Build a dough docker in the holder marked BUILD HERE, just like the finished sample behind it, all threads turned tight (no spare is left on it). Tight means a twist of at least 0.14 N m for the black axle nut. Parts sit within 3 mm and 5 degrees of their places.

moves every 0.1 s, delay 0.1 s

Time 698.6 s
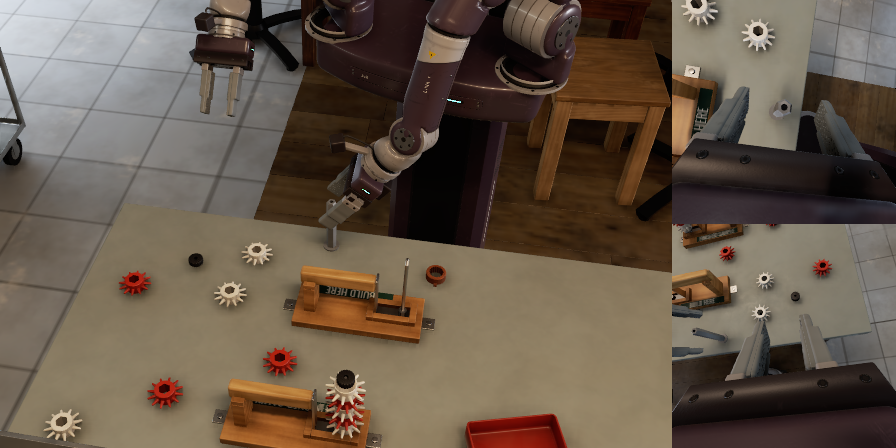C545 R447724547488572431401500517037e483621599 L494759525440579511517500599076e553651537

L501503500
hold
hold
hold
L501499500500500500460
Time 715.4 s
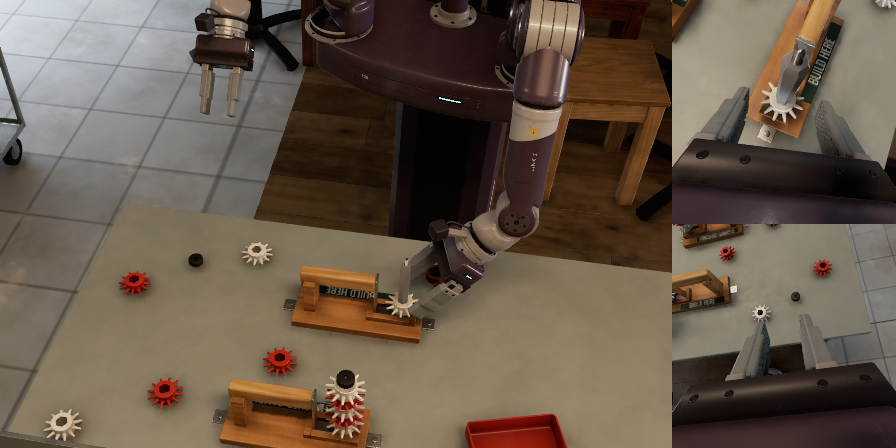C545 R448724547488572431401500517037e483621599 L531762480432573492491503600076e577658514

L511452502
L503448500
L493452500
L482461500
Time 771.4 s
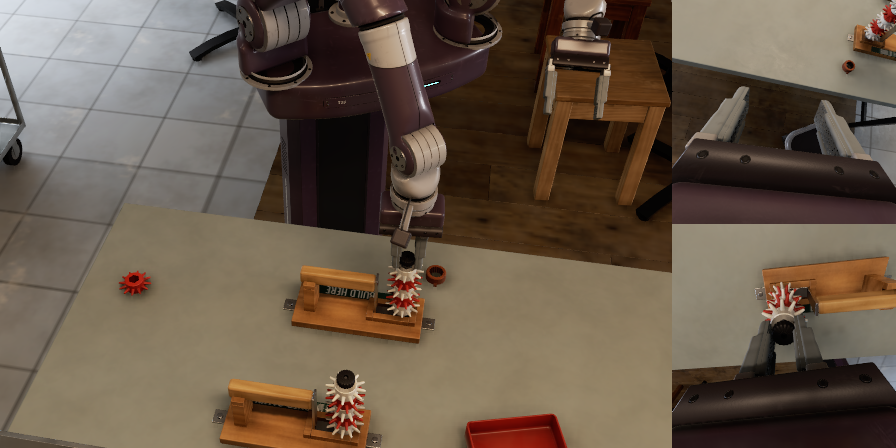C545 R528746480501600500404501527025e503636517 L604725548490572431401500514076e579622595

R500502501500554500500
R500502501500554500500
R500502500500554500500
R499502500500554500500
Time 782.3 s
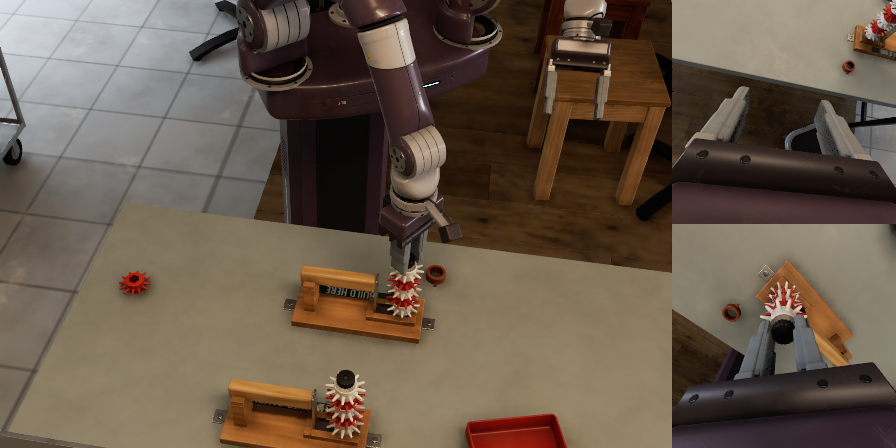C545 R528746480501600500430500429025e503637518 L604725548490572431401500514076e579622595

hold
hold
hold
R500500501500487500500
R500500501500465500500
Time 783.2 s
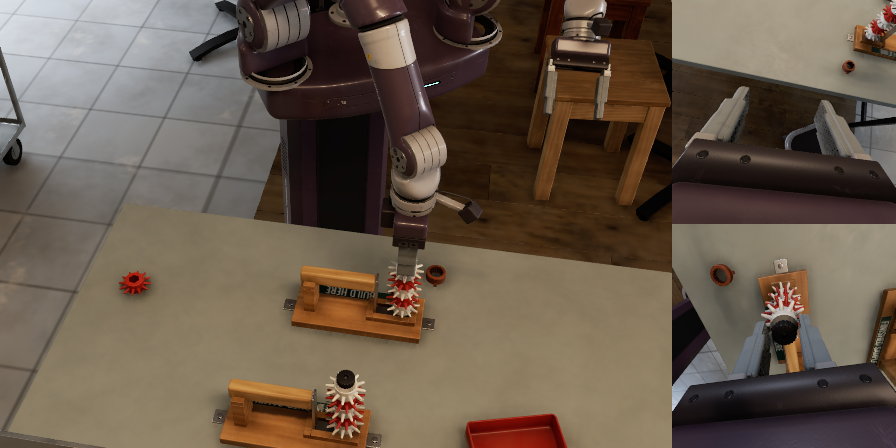C545 R528746480501600500507500400035e503637518 L604725548490572431401500514076e579622595

R499499501500444500500
R499499501500444500500
R499499501500444500500
R499499501501444500500
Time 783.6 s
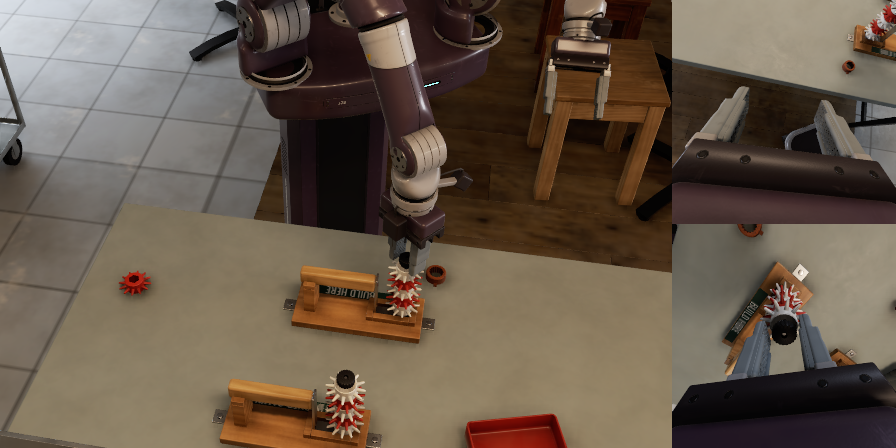C545 R528746480500600499572499431035e503637518 L604725548490572431401500514076e579622595

R499499500501444500500
R499499500500445499500
R499499501500444499500
R499499501500444500500
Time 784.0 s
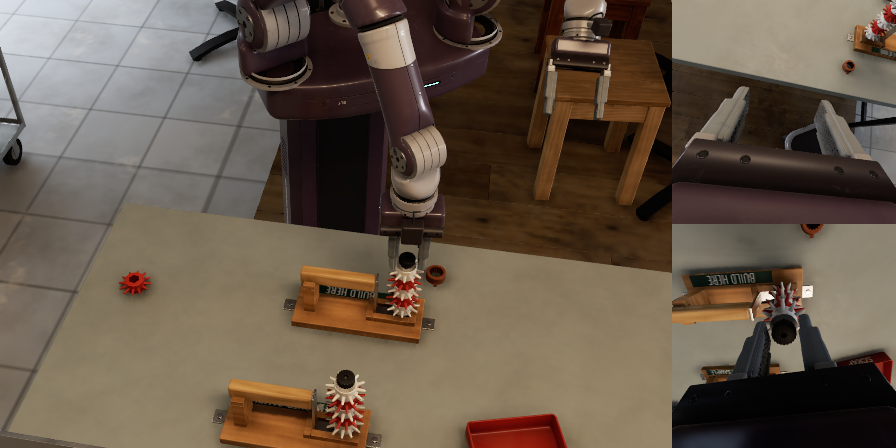C545 R528746480501600500599499516035e503637518 L604725548490572431401500514076e579622595

R499499501500444500500
R499499501500444500500
R499499500500444500500
R499499500500443500500
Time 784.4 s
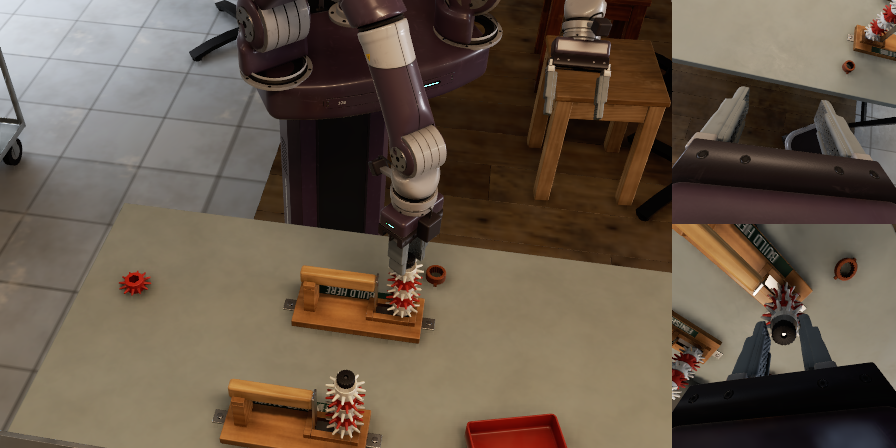C545 R528746480501600500554500584035e503637518 L604725548490572431401500514076e579622595

R499499501500444499500
R499499501500444499500
R499499501500445500500
R499499501500444500500
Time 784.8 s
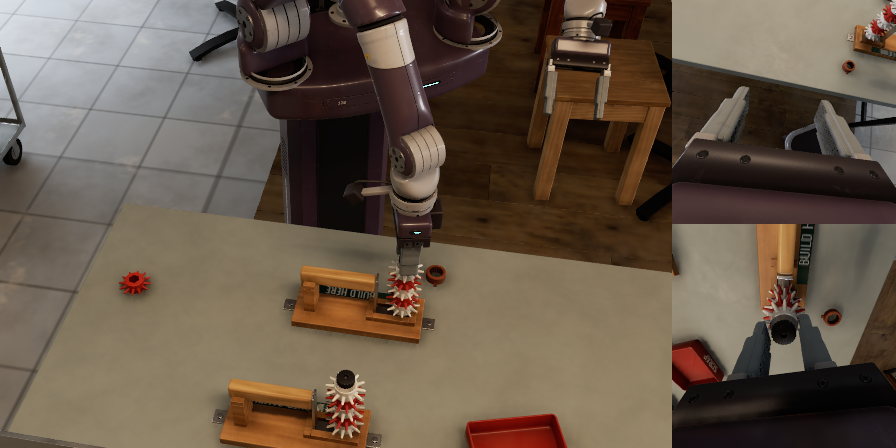C545 R528746480501600500474500597035e503637518 L604725548490572431401500514076e579622595

R500499501500444500500
R499499500500445500500
R499499500500444499500
R499499501500443499500
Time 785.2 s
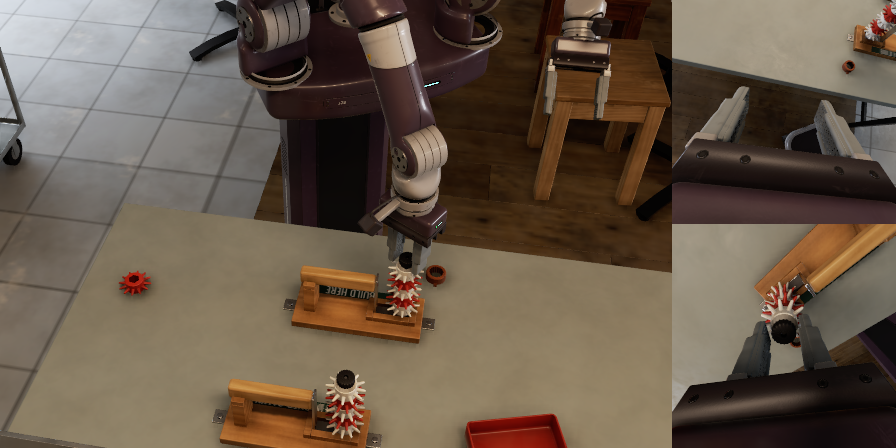C545 R528746480501600500411500546035e503637518 L604725548490572431401500514076e579622595

R499499501500444499500
R499499501500445500500
R499499501500456500500
R499500501500478499500
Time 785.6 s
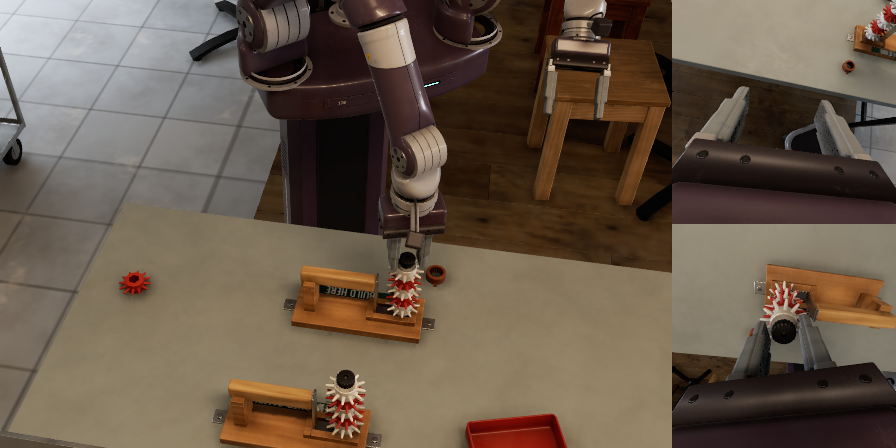C545 R528746480500600500404500472035e503637518 L604725548490572431401500514076e579622595

hold
hold
hold
R499499501499500500465
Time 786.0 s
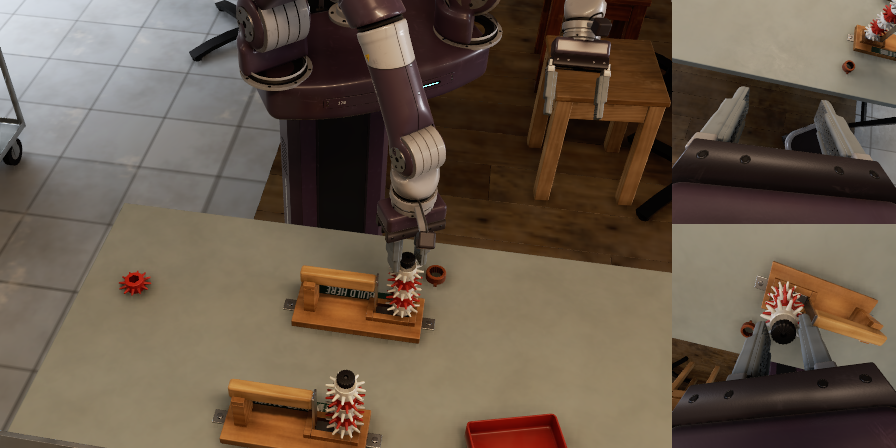C545 R528746480501600500406501467035e503637518 L604725548490572431401500514076e579622595

hold
R499499501
hold
R499499501500512500500
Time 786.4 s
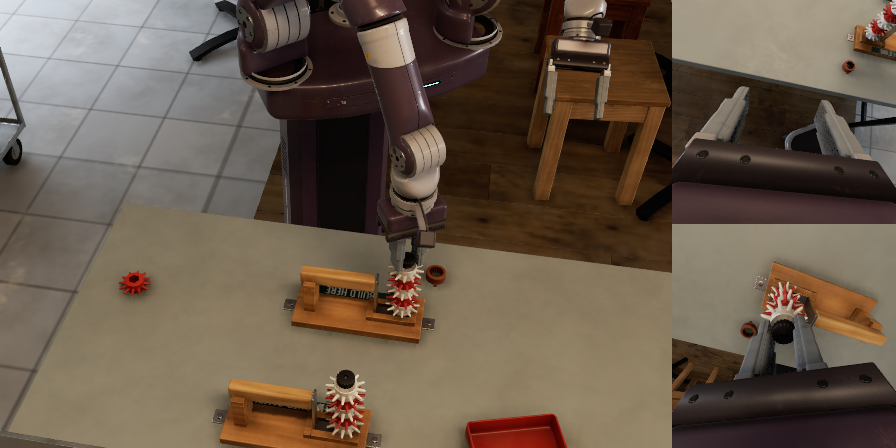C545 R528746480501600499406501467025e503637518 L604725548490572431401500514076e579622595

R499499501500532500500
R499499501500547500500
R499499501500552500500
R499499501500552501500
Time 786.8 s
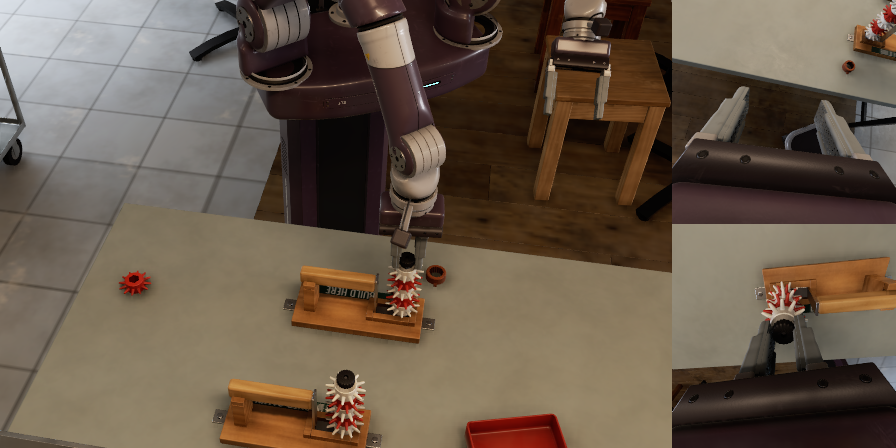C545 R528746480501600499403501526025e503637518 L604725548490572431401500514076e579622595

R499499501500552501500
R499499501500552500500
R499499501500553500500
R499499501501552500500
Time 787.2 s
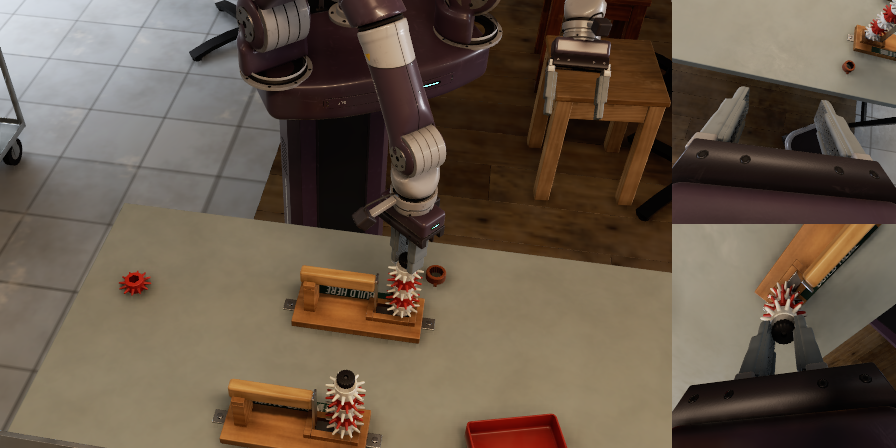C545 R528746480501600499449501586025e503637518 L604725548490572431401500514076e579622595

R499499501501553500500
R499499501500553501500
R499499501500552501500
R499499501500552500500
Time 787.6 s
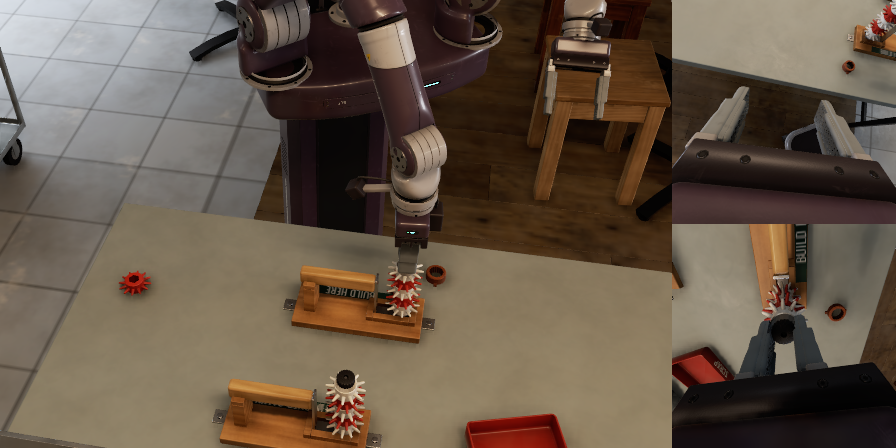C545 R528746480500600499524500597025e503637518 L604725548490572431401500514076e579622595

R499499501500553500500
R499499501500552500500
R499499501500553500500
R499499501500552500500
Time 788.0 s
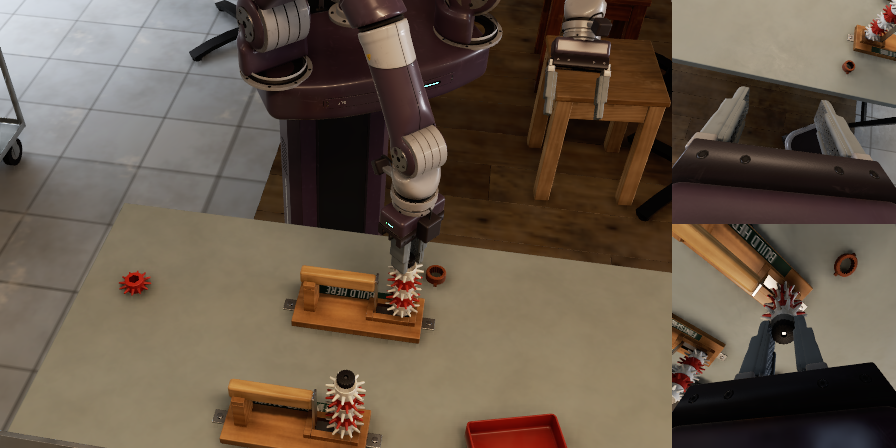C545 R528746480501600500586500551025e503637518 L604725548490572431401500514076e579622595

R499499501500552500500
R499499501500552500500
R499499501500552500500
R499499501500553500500
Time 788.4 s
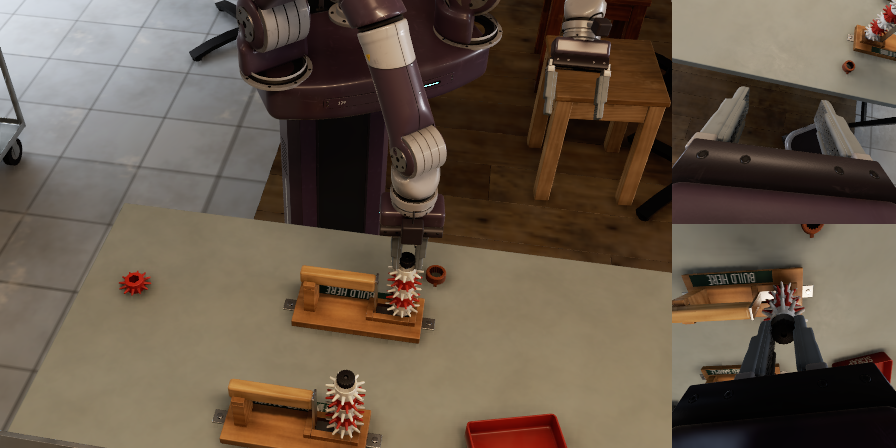C545 R528746480501600500597499476025e503637518 L604725548490572431401500514076e579622595

R499499501500552500500
R499499501500553500500
R499499501500552500500
R499499501500552500500
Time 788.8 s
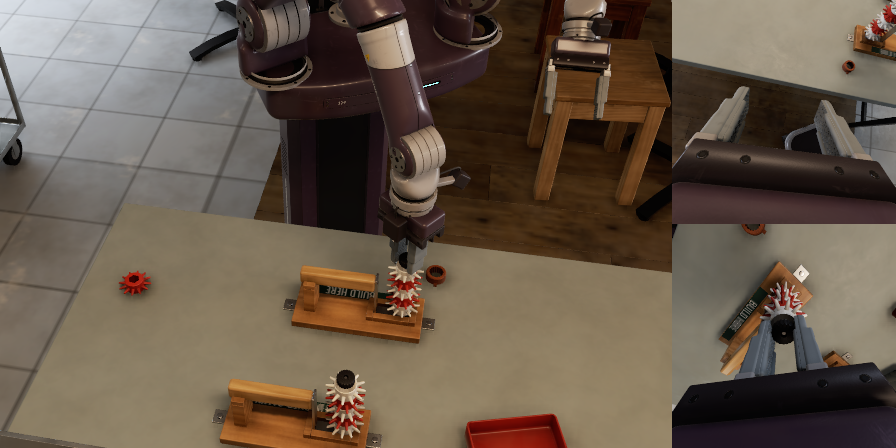C545 R528746480501600500552499415025e503637518 L604725548490572431401500514076e579622595

R499499501500552501500
R499499501500552501500
R500499501500553500500
R500499501500552500500
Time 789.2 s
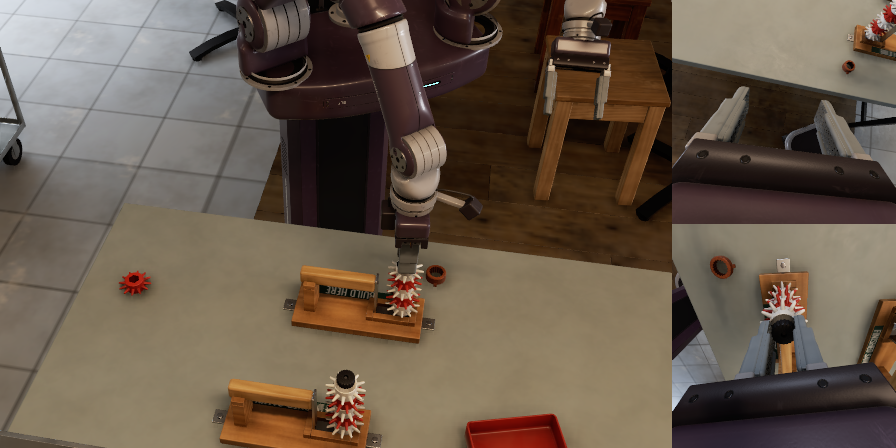C545 R528746480501600500478500402025e503637518 L604725548490572431401500514076e579622595

R499499501500553500500
R499499501500541500500
R499499501500520500500
R499499501500505500500
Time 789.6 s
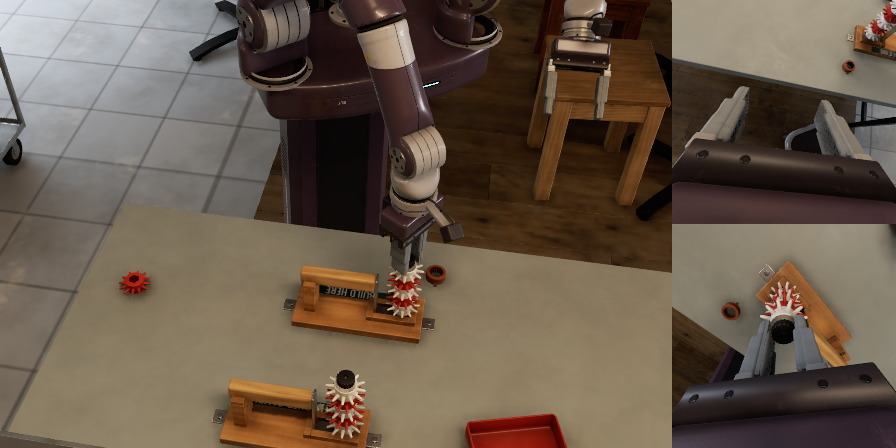C545 R528746480501600500429501429025e503637518 L604725548490572431401500514076e579622595

hold
hold
R499499501500500500510
hold
hold
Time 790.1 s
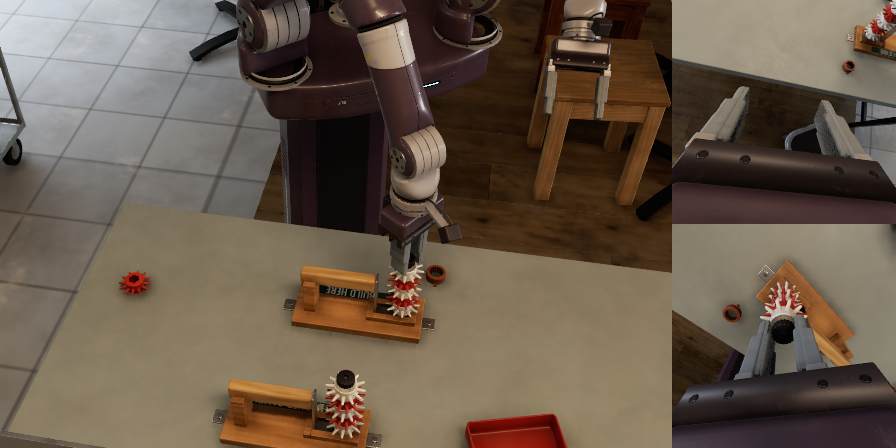C545 R528746480501600500429500430035e503637518 L604725548490572431401500514076e579622595

hold
R499500501500488500500
R499500501500467500500
R499499501500453500500
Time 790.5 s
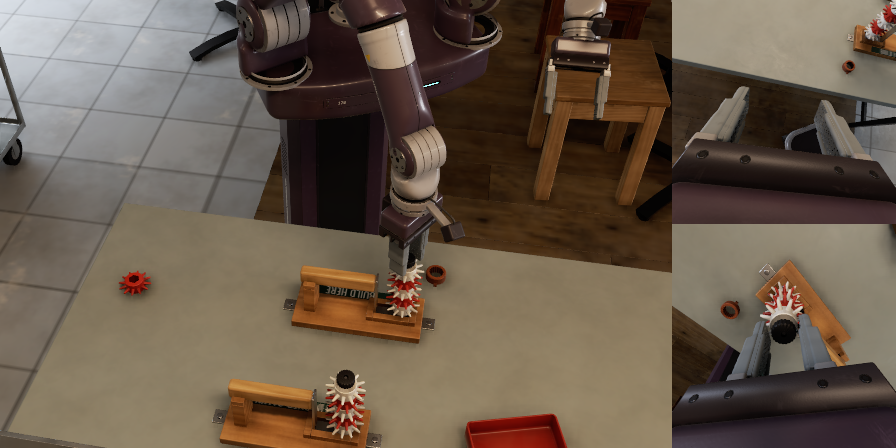C545 R528746480501600500445500416035e503637518 L604725548490572431401500514076e579622595

R499499500500448499500
R499499500500448499500
R499499501500448500500
R500499501500447500500
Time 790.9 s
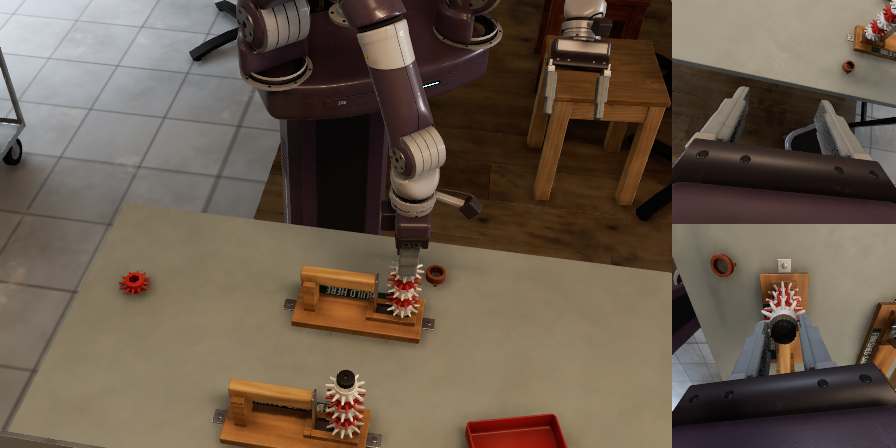C545 R528746480501600500520500402035e503637518 L604725548490572431401500514076e579622595

R500499501500448500500
R499499501500447499500
R499499501500447499500
R499499500500448500500
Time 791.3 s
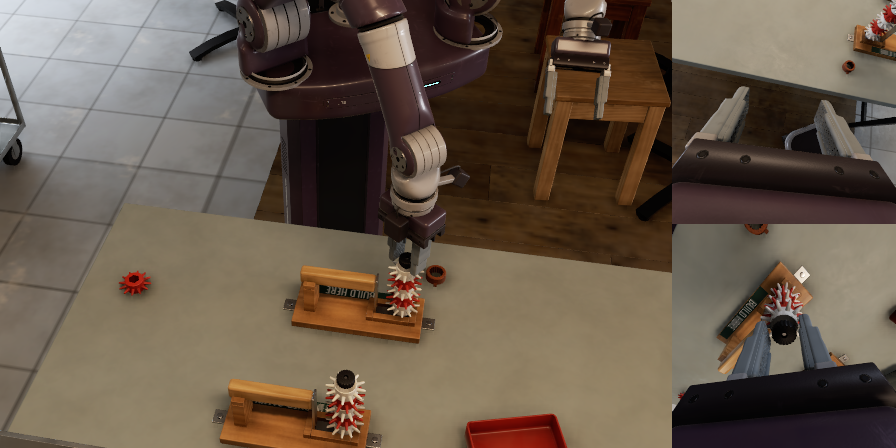C545 R528746480501600500583499444035e503637518 L604725548490572431401500514076e579622595

R499499501500448500500
R499500501500448500500
R499500501500447500500
R499499501500447500500
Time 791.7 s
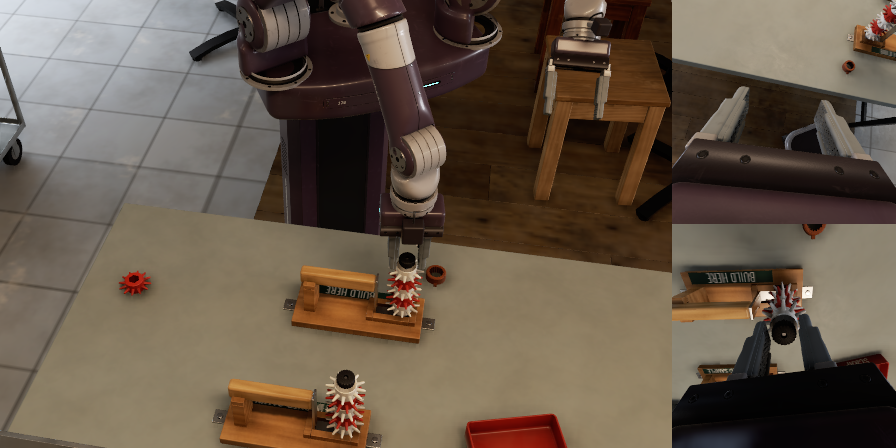C545 R528746480501600500598499519035e503637518 L604725548490572431401500514076e579622595

R499499501500448500500
R499499500500448500500
R499499500500447500500
R499499501500448500500
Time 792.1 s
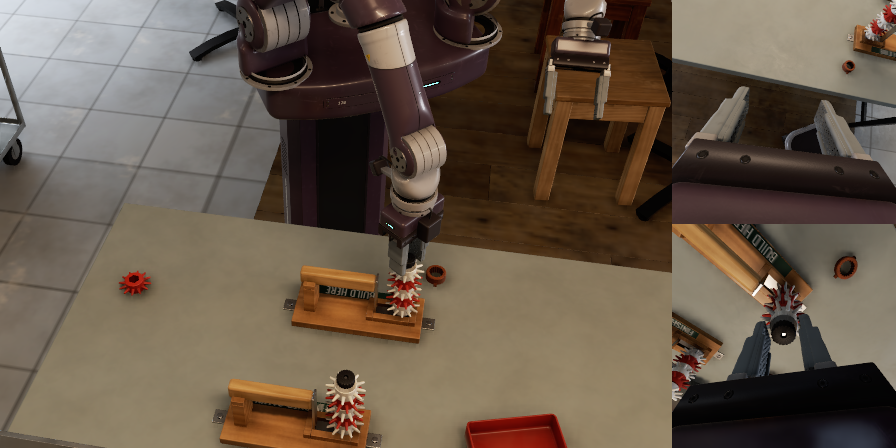C545 R528746480501600500557500582035e503637518 L604725548490572431401500514076e579622595

R499499501500448500500
R499499501500448500500
R499499501500447500500
R499499501500447500500
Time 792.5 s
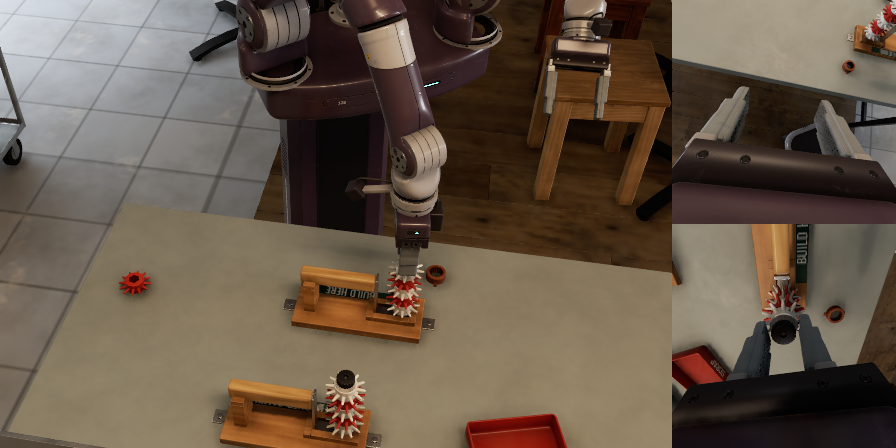C545 R528746480500600500482500598035e503637518 L604725548490572431401500514076e579622595

R499499500500448499500
R499499500500448499500
R499500501500448500500
R499500501500447500500
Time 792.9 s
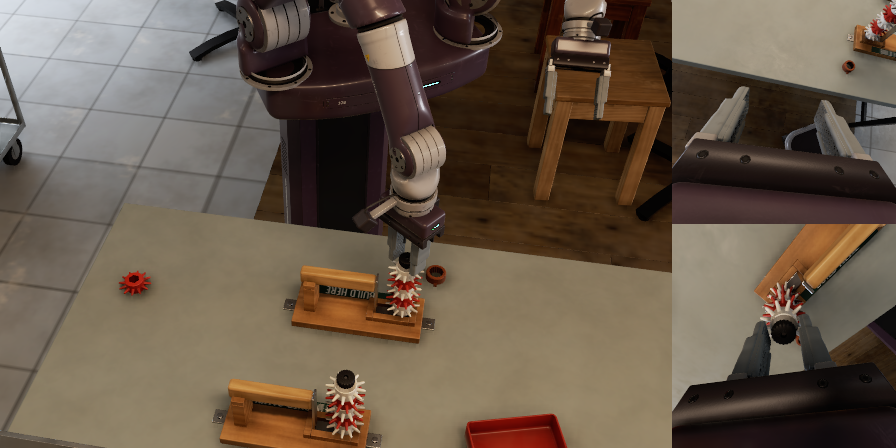C545 R528746480501600500418501558035e503638518 L604725548490572431401500514076e579622595

R499499501500448500500
R499499500500448499500
R499499501500448499500
R499499501500460499500
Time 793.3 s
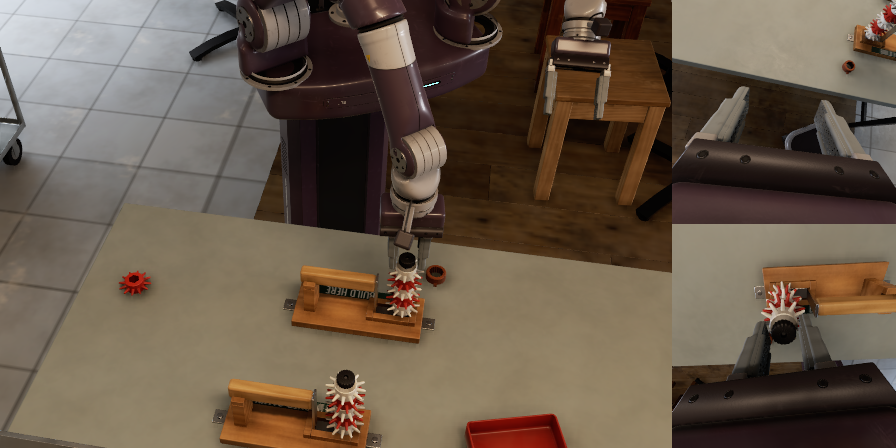C545 R528746480501600500401501484035e503638518 L604725548490572431401500514076e579622595

R499499501500480500500
hold
hold
R500499500500501500465
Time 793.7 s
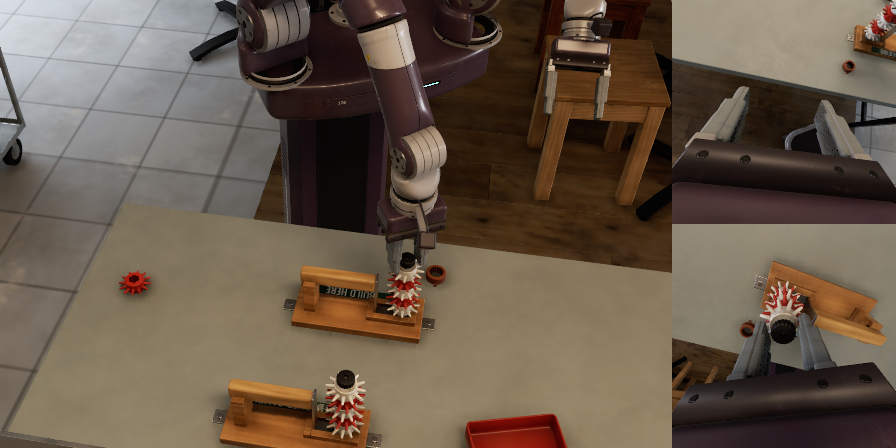C545 R528746480500600500406500467035e503638518 L604725548490572431401500514076e579622595

hold
R499499501
hold
R499499501500504500500
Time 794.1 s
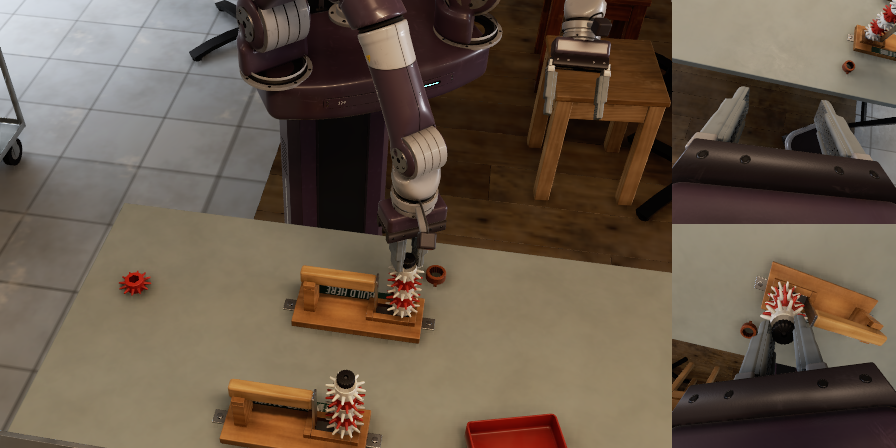C545 R528746480500600500406500467025e503638518 L604725548490572431401500514076e579622595

R499499501499523500500
R499499501499544500500
R499499501500554500500
R499499501500556500500
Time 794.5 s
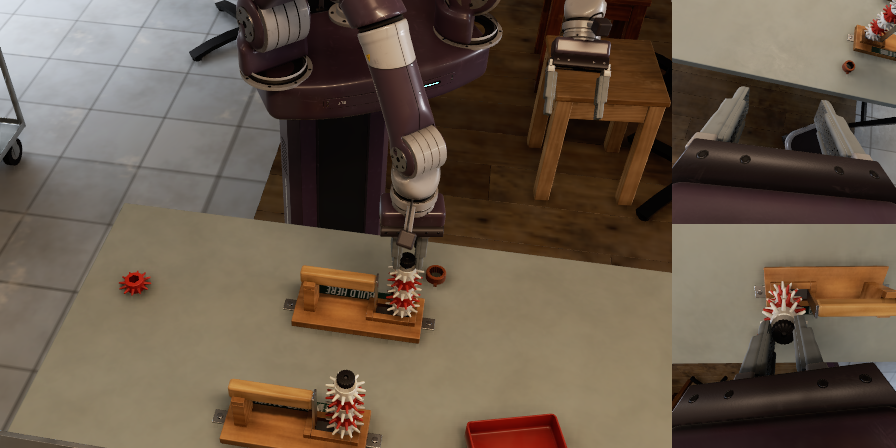C545 R528746480501600500402501521025e503638518 L604725548490572431401500514076e579622595

R499499501500555500500
R499499501500556500500
R499499501500556501500
R499499501500557501500
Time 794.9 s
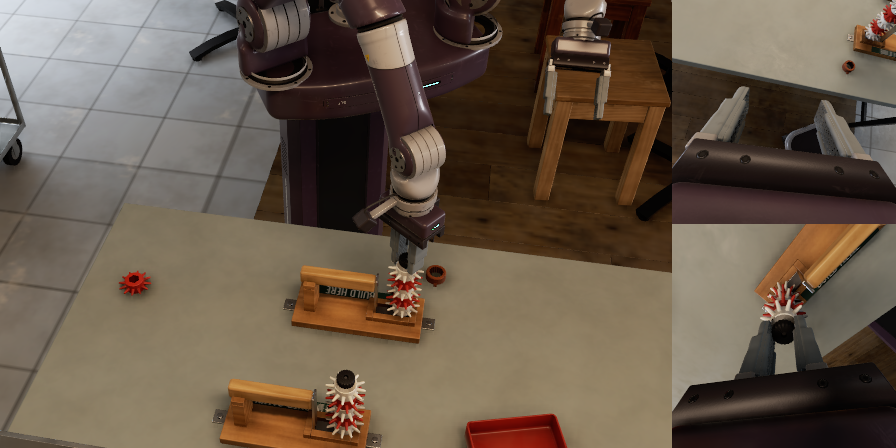C545 R528746480501600500449501586025e503637518 L604725548490572431401500514076e579622595

R499499501500556500500
R499499501500556500500
R499499501501557500500
R499499501501556500500
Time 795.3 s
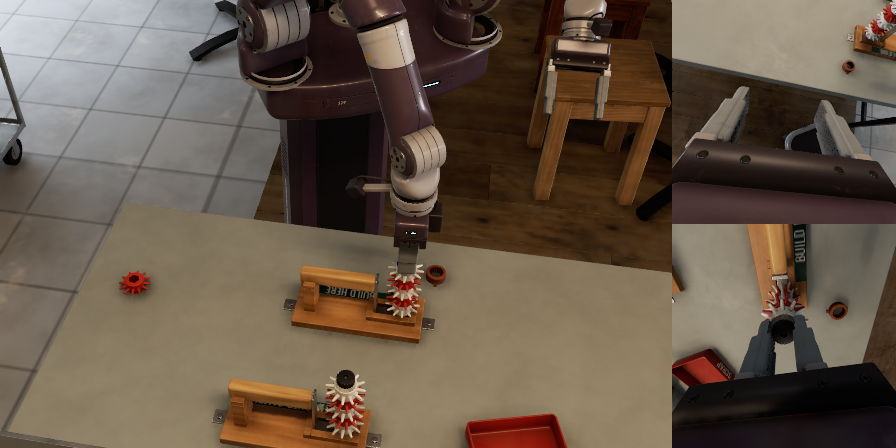C545 R528746480501600500529500596025e503638518 L604725548490572431401500514076e579622595

R499499501500556500500
R499499501500556501500
R499499501500556500500
R499500501500557500500e501498497 Le499500500
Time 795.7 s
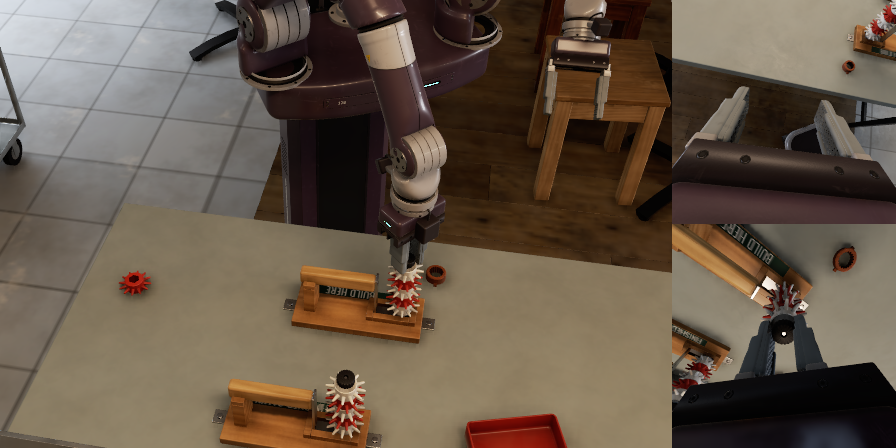C545 R528746480501600500591500542025e503638518 L604725548490572431401500514076e579622595

R499500501500556500500
R499500501500556500500
R499500501500556500500
R499500501500556500500
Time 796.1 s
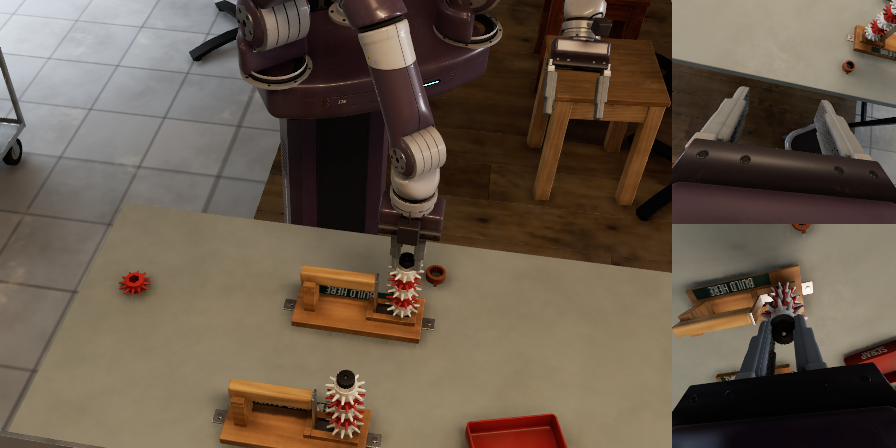C545 R528746480501600500592499461025e503637518 L604725548490572431401500514076e579623595

R499500501500556500500
R499500501500556500500
R499500501500557501500
R499500501500556501500
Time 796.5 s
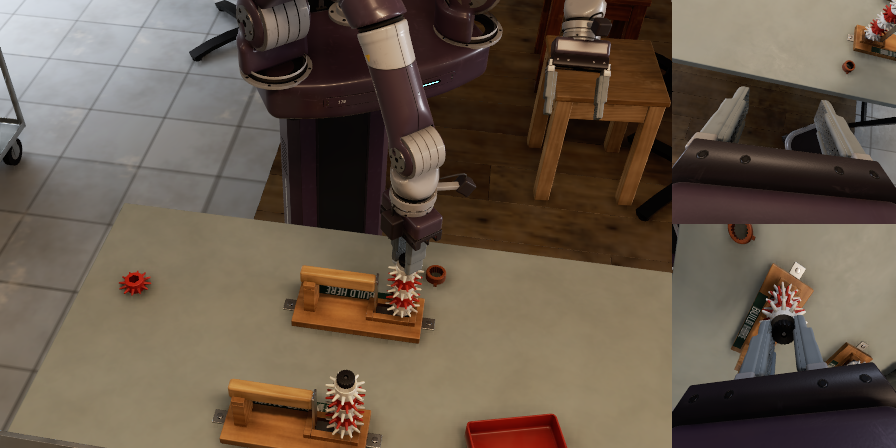C545 R528747480501600500534499406025e503637518 L604725548490572431401500514076e579623595

R499500501500556500500
R499500501500556500500
R499500501500557500500
R499500501500552500500
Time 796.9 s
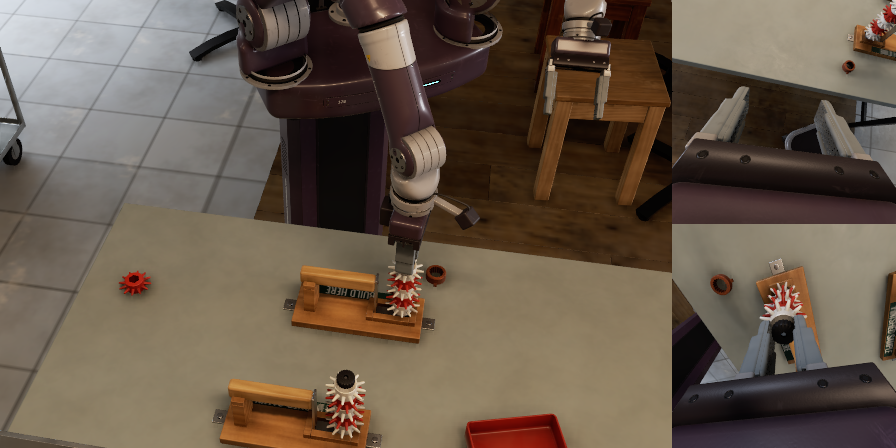C545 R528747480501600500453500412025e503637518 L604725548490572431401500514076e579623595

R499500501500533500500
R499500501500512500500
hold
hold
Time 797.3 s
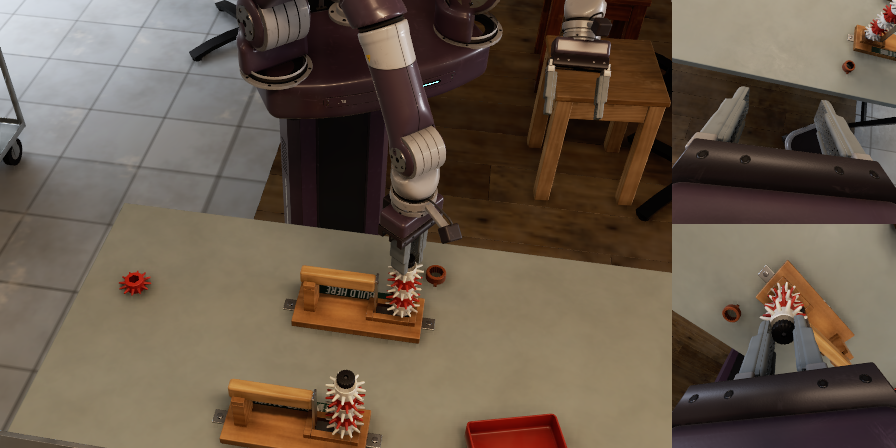C545 R528747480501600500429500429025e503637518 L604725548490572431401500514076e579623595

R499500501500500500510
hold
hold
hold
R500499500500489500500
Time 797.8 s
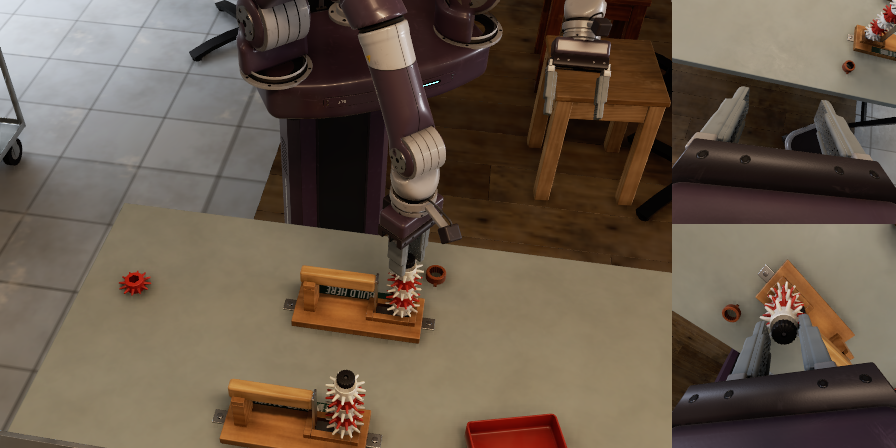C545 R528747480501600500429500429035e503637518 L604725548490572431401500514076e579623595

R500499500500469500500
R499499501500455500500
R499498501500450500500
R499498501500450499500
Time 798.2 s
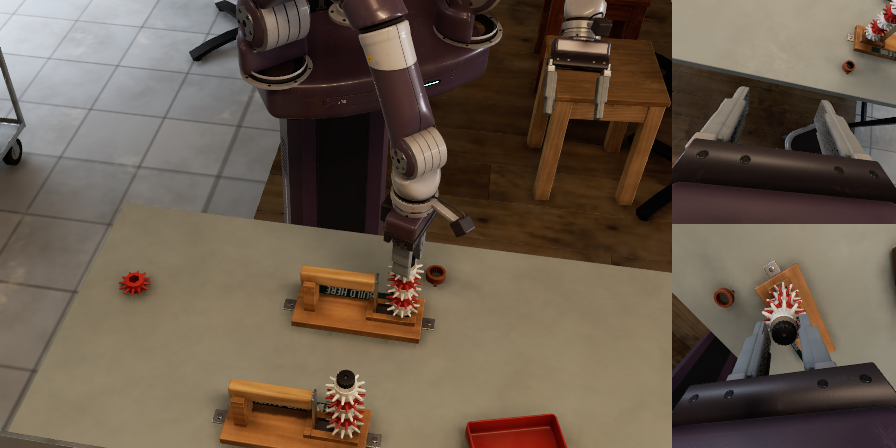C545 R528747480500600500470500405035e503637518 L604725548490572431401500514076e579623595

R499499500500450499500
R499500501500450500500
R499499501500450500500
R499499501501450500500
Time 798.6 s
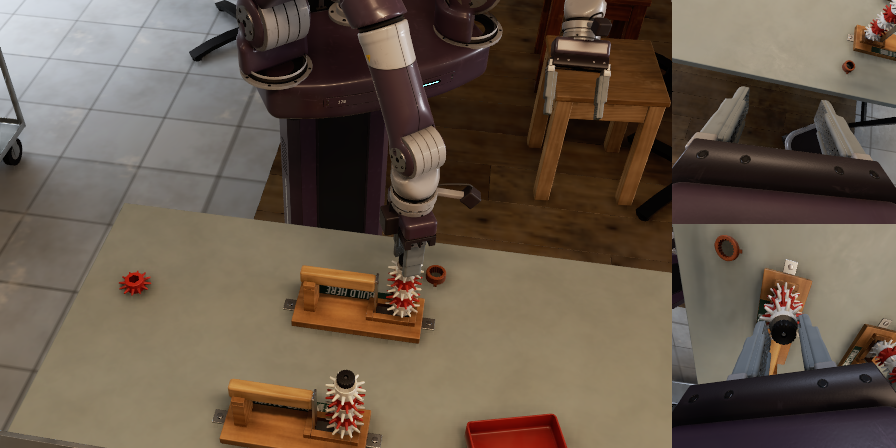C545 R528747480501600499542499409035e503637518 L604725548490572431401500514076e579623595

R499499501501450500500
R499499501500450500500
R499499500500450499500
R499499501500450499500
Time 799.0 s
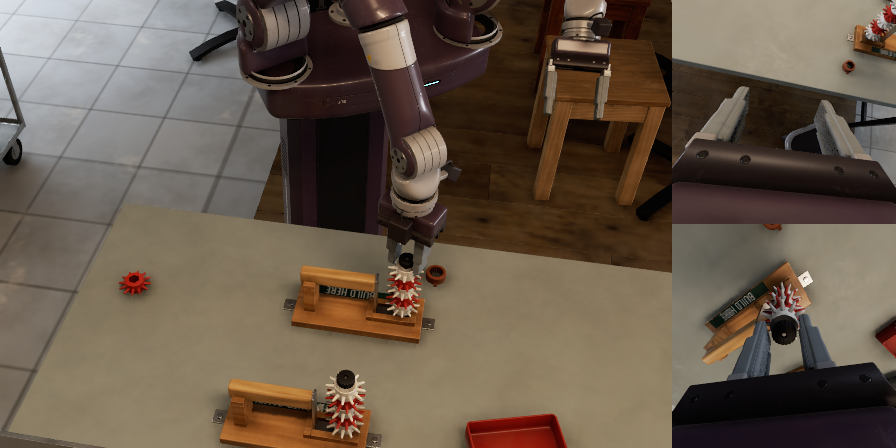C545 R528746480500600500588500453035e503637518 L604725548490572431401500514076e579623595

R499499501500450500500
R499499501500450500500
R499500500500451500500
R499500501500450500500
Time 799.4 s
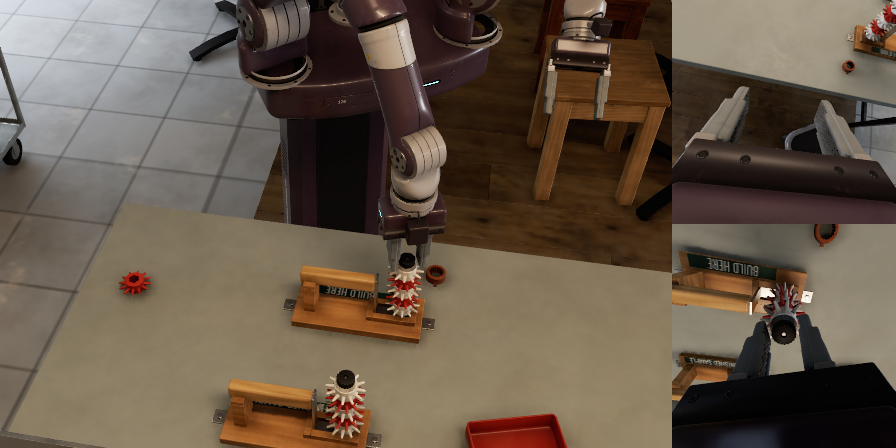C545 R528746480501600500594499534035e503637518 L604725548490572431401500514076e579623595

R499499501500450500500
R499499501500462500500
R499499501500481500500
hold
